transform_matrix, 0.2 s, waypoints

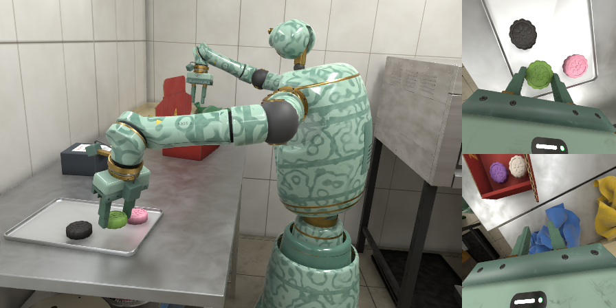R 623 -220 167, -2 21 -98, 100 9 0, 35. L 354 675 55, 29 -8 -95, -26 -97 0, 50. Base. Camera -152 1270 445, 36 -89 -30, -92 -39 5
right matrix: -0.088 0.996 -0.018 0.623 0.974 0.089 0.206 -0.220 0.207 0.000 -0.978 0.167; gripper: 0.035
left matrix: 0.922 -0.256 0.290 0.354 -0.244 -0.967 -0.077 0.675 0.300 0.000 -0.954 0.055; gripper: 0.050
base: 0.000 0.000 0.000

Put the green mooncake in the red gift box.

right matrix: -0.087 0.996 -0.018 0.623 0.974 0.089 0.207 -0.220 0.208 0.000 -0.978 0.167
left matrix: 0.928 -0.230 0.292 0.363 -0.220 -0.973 -0.069 0.633 0.300 0.000 -0.954 0.081; gripper: 0.048
